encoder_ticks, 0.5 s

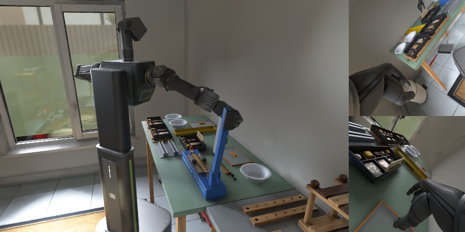R joints -50 70 23 89 120 -49 -87, 320 -501 69, 1 1 -100, 64 77 1, 42, tips 12 2 104, 13 76 105, 5 37 62, -8 34 55, -18 33 50. L joints 53 85 -81 85 132 -50 -85, 424 442 141, 0 0 -100, -50 86 0, 5, tips 12 -26 104, 13 -52 106, 5 -36 63, -9 -34 55, -18 -33 50. Torso joints 817. Base. Camera -903 -905 652, 81 50 -32, 52 -86 -2
1473,2841,2311,3057,3414,1486,1056,42,12,2,104,13,76,105,5,37,62,-8,34,55,-18,33,50,2653,3015,1131,3015,3555,1475,1084,5,12,-26,104,13,-52,106,5,-36,63,-9,-34,55,-18,-33,50,817,0,0,2048

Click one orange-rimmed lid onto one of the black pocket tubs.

1490,2802,2354,2848,3472,1340,898,41,12,3,104,13,76,105,5,37,62,-8,34,55,-18,33,50,2653,3013,1131,3013,3555,1475,1084,5,13,-26,104,13,-52,106,5,-36,63,-9,-34,55,-18,-33,50,817,0,0,2048
